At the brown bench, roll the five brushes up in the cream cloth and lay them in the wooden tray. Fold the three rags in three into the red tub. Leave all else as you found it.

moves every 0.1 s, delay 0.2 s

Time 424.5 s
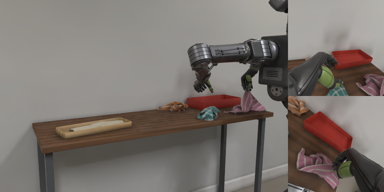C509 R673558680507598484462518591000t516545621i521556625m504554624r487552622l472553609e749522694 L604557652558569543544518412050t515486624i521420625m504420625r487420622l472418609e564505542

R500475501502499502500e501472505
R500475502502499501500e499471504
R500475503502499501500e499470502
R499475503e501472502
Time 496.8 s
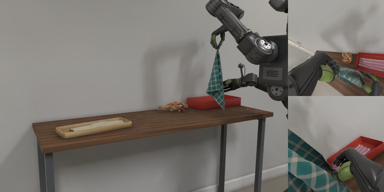C509 R626557687409537517518500598016t515530624i521561625m504562625r487563622l473566610e736566663 L621494675501600500595500468000t515455622i521443625m504444625r488449621l472447610e598443605

R499499497500501500500t500504500i500495500m500495500r500495500l500494500
Rt500504500i500495500m500495500r500495500l500494500
Rt500504500i500495500m500495500r500495500l500494500
R501498499t500504500i500495500m500495500r500495500l500494500
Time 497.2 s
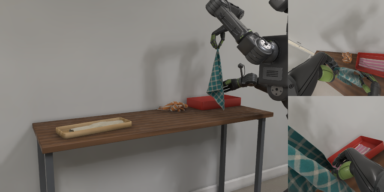C509 R626557686409537518519500598006t515535624i521556626m504557625r487557622l473559610e735566663 L621494675501600500595500468000t515455622i521443625m504444625r488449621l472447610e598443605

Rt500504500i500495500m500495500r500495500l500494500
Rt500505500i500494499m500495500r500495500l500494499
Rt500505500m500495500r500494500
Rt500507500m500495500
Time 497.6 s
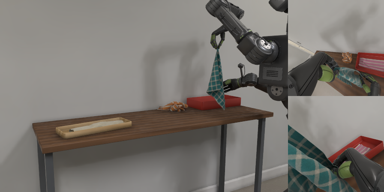C509 R626557686409537518519500598000t515538625i521552626m504551626r487551622l473551610e735566663 L621494675501600500595500468000t515455622i521443625m504444625r488449621l472447610e598443605

Rt500508498i499494498m500498499l500499500
Rt501518494i499489496m500495497
Rt502526489i498484494m501492496
Rt503528488i498484493m501492496
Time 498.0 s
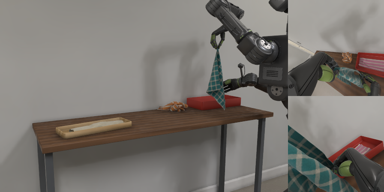C509 R626557686409537518519500598000t515538626i521551626m504549626r487547622l473549609e735566663 L621494675501600500595500468000t515455622i521443625m504444625r488449621l472447610e598443605

hold
hold
hold
hold
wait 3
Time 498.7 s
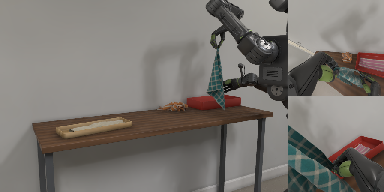C509 R626557686409537518519500598000t515540625i522551626m504548626r487547622l473549609e735566663 L621494675501600500595500468000t515455622i521443625m504444625r488449621l472447610e598443605

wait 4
R503499500500499499500
R505498502500499498500 L501499499500501500500
R508496503500498497500e507493510 L501500499500502501500
R510496504500498496500 L501500499500502501500
R512496505500497495500 L501500500501503501500
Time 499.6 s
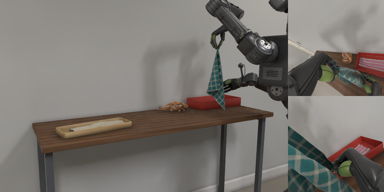C509 R627556686409539516518500598000t515540625i522551626m504548626r487547622l473549609e737565665 L621494675500600500594500467000t515455622i521443625m504444625r488449621l472447610e598443605

R513495507500497494500 L501500500501504501500
R516494507500496493500 L501501500500504501500
R518493509500495492500 L501501499500505501500
R519492510500495491500e518481518 L501501500500506501500
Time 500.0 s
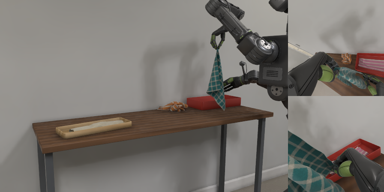C509 R632555689412547513513499599000t515540625i522551626m504548626r487547622l473549609e742561669 L621495675499600501593501462000t515455622i521443625m504444625r488449621l472447610e597443605

R519490510500495491500e517479518 L500500500501506501500
R520489509501495491500e517479516 L500501500501506501500
R519489508501495491500e516479515 L501502499501506501500
R519488509501495491500 L501501499500506501500
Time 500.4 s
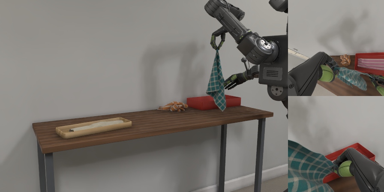C509 R641552693418558506506497600000t515540625i522551626m504549626r487547622l473549609e750553677 L621496675498600501589503454000t515455622i521443625m504444625r488449621l472447610e596444603

R519487509501495490500 L500501499500506500500
R518486509501495490500 L500501500501506500500
R517485508501495491500 L500502500501506501500
R517485507502496491500 L501502499501506501500
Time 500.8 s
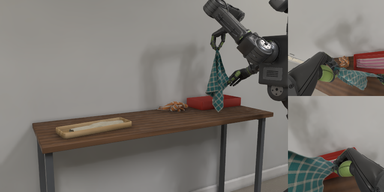C509 R649548697427569501498496600000t515540625i522551626m504549626r487547622l473549609e756543682 L621497676497600502584504446000t515455622i521443625m504444625r488449621l472447610e593445602

R517484507502496490500 L501501499501506501500
R516484507502495490500 L500501499501506501500
R515483507502495491500 L500502500501507501500
R514482506502495491500 L500502500501507501500
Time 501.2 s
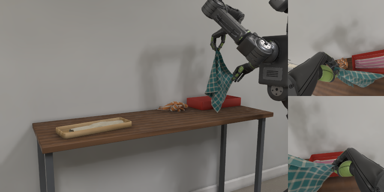C509 R657542700438578498490494599000t515541625i522551626m504549626r487547622l473549609e761535686 L621498676495600504579506439000t515455622i521443625m504444625r488449621l472447610e591446601

R514482505503495490500e505477507 L500501499500506500500
R513481505503496490500 L500501499500506500500
R512480505503496491500 L500501499501506501500
R511480504503495491500 L500502499501506501500
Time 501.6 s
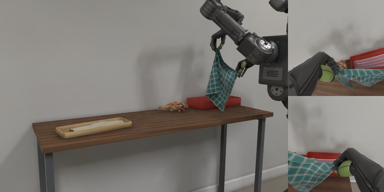C509 R664535703450586497482493598000t515541625i522551626m504549626r487547622l473549609e763525689 L621499676495600504572507431000t515455622i521443625m504444625r488449621l472447610e589447600

R511479503503495491500 L500501499501506501500
R510478502503496491500 L500501500501507500500
R509478502504496491500 L500502500501507500500
R508478502504495491500 L500502499501506501500
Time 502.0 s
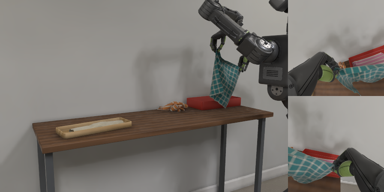C509 R670527705462593498474492596000t515541625i522551626m504549626r487547622l473549609e762518691 L622500677494600506565509425000t515455622i521443625m504444625r488449621l472447610e587449599

R507477501504495491500 L500501499501506501500
R506477500504496491500 L500501499501506501500e496502495
R505477499505496491500 L500501499501506500500
R504478499505496492500e494481504 L500501499501506500500
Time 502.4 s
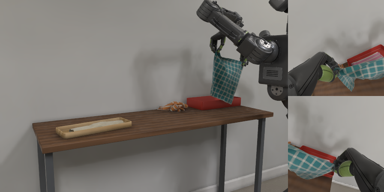C509 R674518707475597502467490594000t515541625i522551626m504549626r487547622l473549609e759510693 L622501677494600508558510419000t515455622i521443625m504444625r488449621l472447610e585451598

R503479499504496493500e495476502 L500501500501506500500
R502482499504497493500 L500501500501505501500
R502484499503497494500 L500501499501504501500
R502488498502498495500e503479499 L500502499500504500500
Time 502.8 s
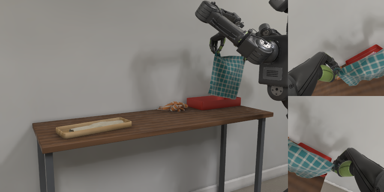C509 R676509707487599507460488591000t515541625i522551626m504549626r487547622l473549609e757501695 L622502678495599510550511414000t515455622i521443625m504444625r488449621l472447610e582451596

R501487498503498497500e506475497 L500500499501503500500
R502489498502499497500e503483498 L501499498501502500500
R501492498501499498500e500490499 L501498499501502500500
R500497499501499499500e501494499
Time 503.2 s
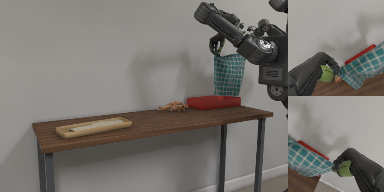C509 R676504707493599511457488589000t515541625i522551626m504549626r487547622l473549609e757493694 L622503678494599511546512412000t515455622i521443625m504444625r488449621l472447610e581453595

R500498500e501500500
Re500500500
hold
hold
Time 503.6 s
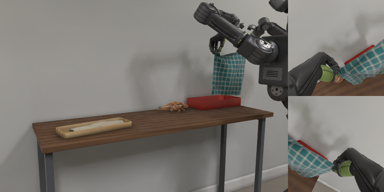C509 R677502707495599511455488589000t515541625i522551626m504549626r487547622l473549609e758492694 L622503678495599511545513411000t515455622i521443625m504444625r488449621l472447610e581454595

hold
hold
hold
hold
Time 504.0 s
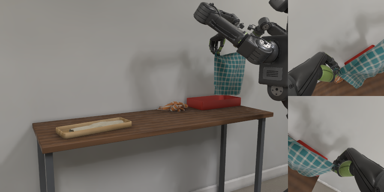C509 R677502707495599511456487589000t515541625i522551626m504549626r487547622l473549609e758491694 L622503678495599511545513411000t515455622i521443625m504444625r488449621l472447610e581453595

hold
hold
hold
hold
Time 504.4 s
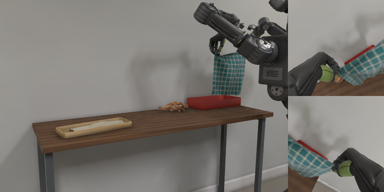C509 R677502707495599511456488589000t515541625i522551626m504549626r487547622l473549609e758491694 L622503678495599511545513411000t515455622i521443625m504444625r488449621l472447610e581453595

hold
hold
hold
hold
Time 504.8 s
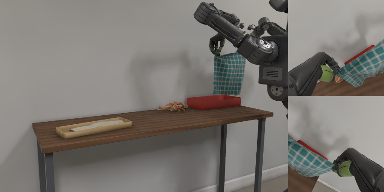C509 R677502707495599511456488589000t515541625i522551626m504549626r487547622l473549609e758491694 L622503678495599511545513411000t515455622i521443625m504444625r488449621l472447610e581453595

hold
hold
hold
hold
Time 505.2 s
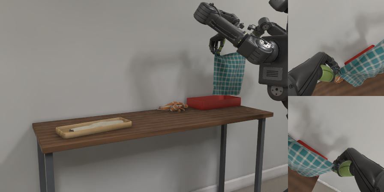C509 R677502707495599511456488589000t515541625i522551626m504549626r487547622l473549609e758491694 L622503678495599511545513411000t515455622i521443625m504444625r488449621l472447610e581453595

hold
R500499500 L499499500
R498499502 L498500502
R497499505 L496501504
R496499507 L495502506
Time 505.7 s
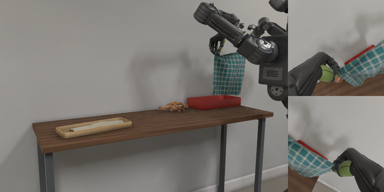C509 R676502707495599511456487589000t515541625i522551626m504549626r487547622l473549609e757492694 L621503678495599511545513411000t515455622i521443625m504444625r488449621l472447610e581454596

R495499508501500500500 L494502508500500501500
R494499509 L493503509501500501500
R493499510501500501500 L493503510
R492498511 L492503510
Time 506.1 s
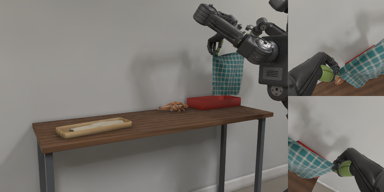C509 R674502711495599512456487589000t515541625i522551626m504549626r487547622l473549609e756492694 L619504682494599512544513411000t515455622i521443625m504444625r488449621l472447610e581455597

R493498511 L492503511
R493499512501500501500 L492503511501500501500
R493500511 L493503511e501502505
R493500510501500500500 L493504511e501502505
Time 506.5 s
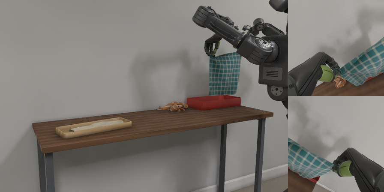C509 R671502717494599513456486589000t515541625i522551626m504549626r487547622l473549609e753492695 L615506688493599512544514411000t515455622i521443625m504444625r488449621l472447610e580457600

R494501511 L493505510501500500500e500504506
R494502511501500501500 L493505510
R494504510501500501500 L493506510501500501500
R495505509 L494507509502500501500
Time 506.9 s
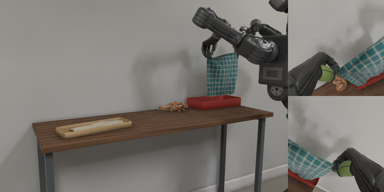C509 R668503722493599513456485588000t515541625i522551626m504549626r487547622l473549609e751493695 L612508693493599513544515412000t515455622i521443625m504444625r488449621l472447610e580459602

R495507508502500500500 L495508508
R495508507 L495509507
R496510506 L496511506
R497511505500500501500 L497511505
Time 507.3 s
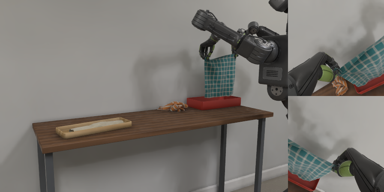C509 R665507727493599515456483588000t515541625i522551626m504549626r487547622l473549609e750495696 L610512697492599515544517412000t515455622i521443625m504444625r488449621l472447610e580461605

R498511504 L498511504501500501500
R500511503 L499511503
R500510501 L499510502
R500508500 L499509500
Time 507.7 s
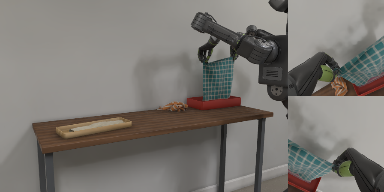C509 R664512729492599515456483588000t515541625i522551626m504549626r487547622l473549609e750498696 L609518699492598515544517412000t515455622i521443625m504444625r488449621l472447610e580464607

R499506500 L499506499e501501502
R499504500 L499504499
R500501499
hold
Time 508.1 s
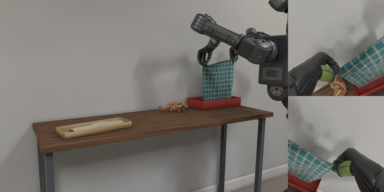C509 R664515730492599515456483588000t515541625i522551626m504549626r487547622l473549609e750500696 L608521700492598515544518412000t515455622i521443625m504444625r488449621l472447610e580465607

hold
hold
L500499499
R500500499 L500500499
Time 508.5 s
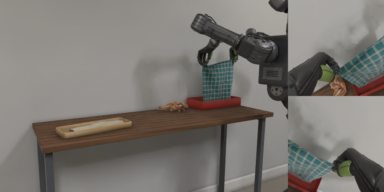C509 R664515730492599515456483588000t515541625i522551626m504549626r487547622l473549609e751500696 L608521700492598515544517412000t515455622i521443625m504444625r488449621l472447610e580465608

R500502499 L500502500
R500504500 L500504500
R500505500 L500505500
R500506501501501500500 L500506501
R499507501 L499508502500500499500
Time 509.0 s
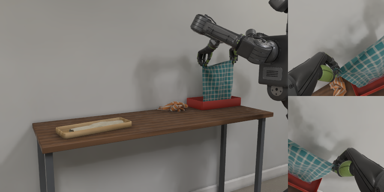C509 R664517730492599515456483588000t515541625i522551626m504549626r487547622l473549609e751501696 L608523700492598515544518412000t515455622i521443625m504444625r488449621l472447610e580466608

R498508502 L498509503
R497508504e500502500 L497508504501500500500
R497507506501500500500 L497507506
R497506507502500501500 L497507507501500501500
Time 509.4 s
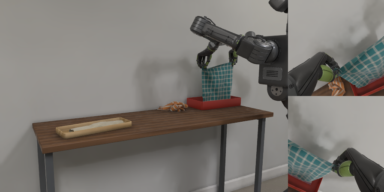C509 R663521731492598516457482588000t515541625i522551626m504549626r487547622l473549609e751503696 L607527702492598516544517412000t515455622i521443625m504444625r488449621l472447610e579468610

R496507507 L496506507501500501500
R496506508 L496506508502500500500
R495506508501500501500 L496506508502500500500
R495506508502500501500 L495506507
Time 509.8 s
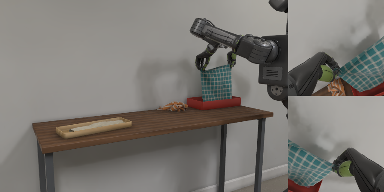C509 R661524735492598517457481588000t515541625i522551626m504549626r487547622l473549609e750504696 L606530706492598517544519412000t515455622i521443625m504444625r488449621l472447610e579471612

R496506507 L495507507501500501500
R497507507501500500500 L496508507
R497508507501500500500 L496507507501500501500
R496508507501500501500 L497508506e503504506
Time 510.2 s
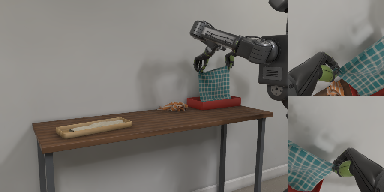C509 R659528739491598519457479588000t515541625i522551626m504549626r487547622l473549609e748506696 L604534710491598519543521412000t515455622i521443625m504444625r488449621l472447610e580473614

R496508506501500501500 L496508506502500500500e504504507
R497508506 L496508507e503505506
R497508506502500500500 L496508506501499501500e502509507
R496507507 L496508506501500501500e502509507
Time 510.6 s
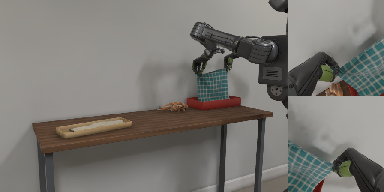C509 R658532743490598520457478587000t515541625i522551626m504549626r487547622l473549609e747508696 L602538713491598520543522413000t515455622i521443625m504444625r488449621l472447610e581475617

R496508507501500501500 L497508507
R497508507501500501500 L496508507501500500500
R497508506 L497508506
R496507506501500501500 L496508506501500501500
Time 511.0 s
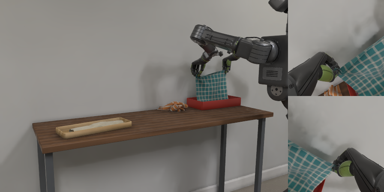C509 R656536746490597522457476587000t515541625i522551626m504549626r487547622l473549609e746510696 L600542717490597521543523413000t515455622i521443625m504444625r488449621l472447610e582478619

R497507505 L496507505501500501500
R497506505501500500500 L497506505
R498505504501500500500 L498504504501500500500
R498504503 L498504503
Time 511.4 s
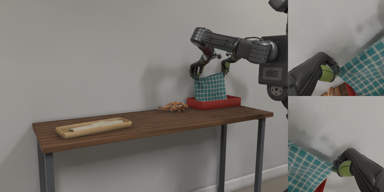C509 R654539749489597523457475587000t515541625i522551626m504549626r487547622l473549609e744512696 L599546720489597522543524413000t515455622i521443625m504444625r488449621l472447610e582481621

R499503502 L499503502501500500500
R499501501 L499502501
hold
hold
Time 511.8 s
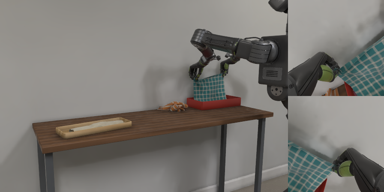C509 R654541751489597523457474587000t515541625i522551626m504549626r487547622l473549609e743513696 L598547721489597523543525413000t515455622i521443625m504444625r488449621l472447610e583483622

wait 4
R500498499
hold
hold
hold
R501499498
R501500497 L501500498
R501501497 L501500497500500499500
R501501497e501498500 L501501496500500498500
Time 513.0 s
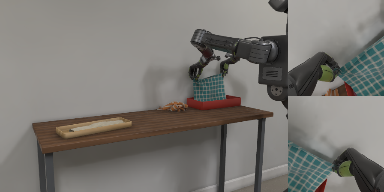C509 R654541751489597523457474587000t515541625i522551626m504549626r487547622l473549609e743513696 L598547721489597523543525413000t515455622i521443625m504444625r488449621l472447610e582483622

R502501496499500500500 L501501496501500497500
R502501496 L502502495501501497500
R502502495499500499500 L502502495500501497500
R503503495499500499500 L501502495500501497500
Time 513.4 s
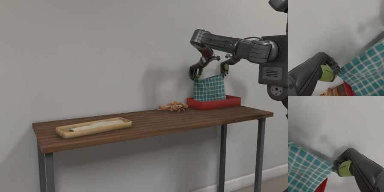C509 R654542749489597522457475587000t515541625i522551626m504549626r487547622l473549609e744513696 L599548720492597524544525413000t515455622i521443625m504444625r488449621l472447610e581484620

R503503494499500499500 L501503494501501497500
R503504494499500499500 L502504493501501496500
R503504494 L502504493501501495500
R503504494498500500500 L502503494501501495500
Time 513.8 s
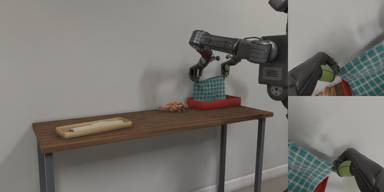C509 R655544748490597521457477587000t515541625i522551626m504549626r487547622l473549609e745513696 L599550718497597524543523413000t515455622i521443625m504444625r488449621l472447610e579485618

R503504493 L502503494500501496500
R503504493499499499500 L502504494500500496500
R504504494499499499500 L502505493500500496500
R504504494498500499500 L502505493501501496500e497501496
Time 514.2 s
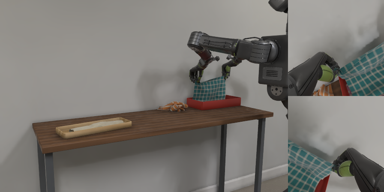C509 R656546745490598519457479588000t515541625i522551626m504549626r487547622l473549609e746515695 L600552716504597525544520412000t515455622i521443625m504444625r488449621l472447610e576487616

R503504494 L502504494501501495500e497501496
R503504494 L502504494500501495500e496505496
R503505495499500500500 L502505494500501496500e496507496
R503505495 L502504494501501496500e496507496
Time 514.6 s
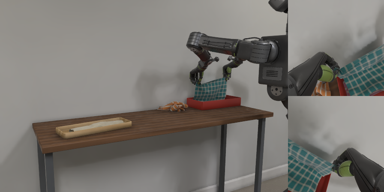C509 R658549743492598517456481588000t515541625i522551626m504549626r487547622l473549609e748515695 L602554714511596525544518412000t515455622i521443625m504444625r488449621l472447610e574488614

R503505494499500499500 L502504494501500496500e496505495
R503504494499500499500 L503504494500500495500
R503505494 L502506493500501495500
R503504494499500499500 L502505494500501496500
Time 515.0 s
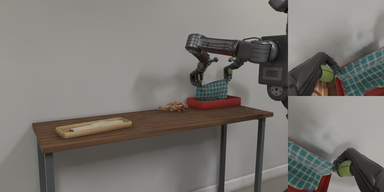C509 R659551741492598516456483588000t515541625i522551626m504549626r487547622l473549609e749517695 L603557711517595526545516412000t515455622i521443625m504444625r488449621l472447610e573490611

R503504494499500499500 L502505494500501496500
R503505494 L502505494500501496500
R504505494499500499500 L502505493501500495500
R504505493 L503505493501500495500
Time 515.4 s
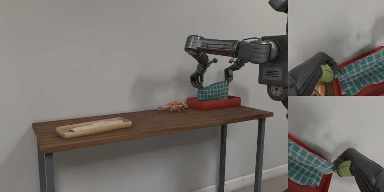C509 R660554739493599514456484588000t515541625i522551626m504549626r487547622l473549609e750518694 L604559709524594525544512411000t515455622i521443625m504444625r488449621l472447610e571492609

R504506493499500499500 L503505493500501496500
R504506493498500499500 L502506493500501496500
R503505493 L503507493500500496500
R503506493499500499500 L504506493500500495500
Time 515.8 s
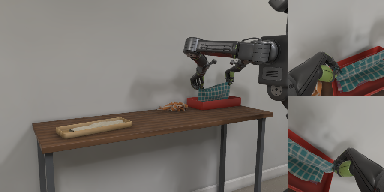C509 R662557736495599513456486589000t515541625i522551626m504549626r487547622l473549609e751519694 L605562707530592525544510411000t515455622i521443625m504444625r488449621l472447610e569495607

R504506493 L503506493500500495500
R504506493499500499500 L502507492500500496500
R504506493499500498500 L503506492500501496500
R504506493499500498500 L503506493500501496500
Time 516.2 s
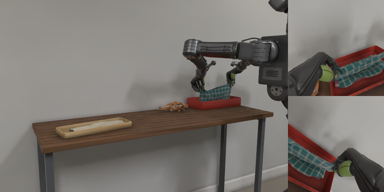C509 R663560733496599511456488589000t515541625i522552626m504549626r487547622l473549609e753520693 L606565704537589525545506411000t515455622i521443625m504444625r488449621l472447610e568498604

R504505493e501499500 L503506493499500496500
R503505494499500499500 L503505494499500496500
R503504495 L503504494500500497500
R502504495499500499500 L502504495500500497500
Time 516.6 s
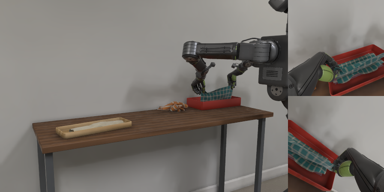C509 R664563731498600510455490589000t515541625i522552626m504549626r487547622l473549609e753520693 L608568701543587524545503411000t515455622i521443625m504444625r488449621l472447610e567500602

R502503496 L502503496
R502502496500500499500 L501502496500500498500
R502501497 L502502496
R501501497 L501501497500500499500
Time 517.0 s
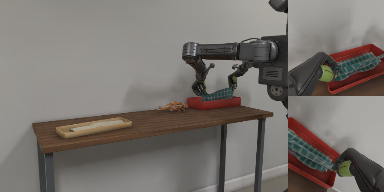C509 R665565729499600509455492589000t515541625i522552626m504549626r487547622l473549609e754521693 L608570699546586524545501411000t515455622i521443625m504444625r488449621l472447610e566502601

hold
hold
hold
hold
